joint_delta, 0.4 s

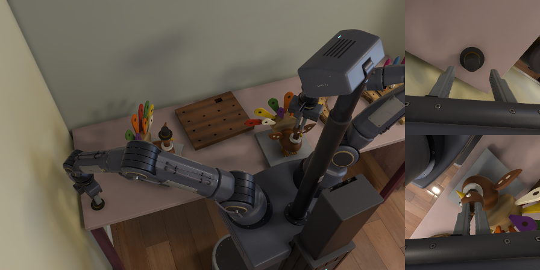R joints -52 -9 -21 136 -23 65 96, 236 -163 223, 0 0 -100, 80 59 0, 7. L joints 57 38 8 71 -20 57 68, 367 634 75, 0 0 -100, -94 -35 0, 56. Torso joints 527. Base. Camera -413 538 1318, 55 -25 -79, -42 -91 0

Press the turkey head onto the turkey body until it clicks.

R500500500500500499500493 B500500500
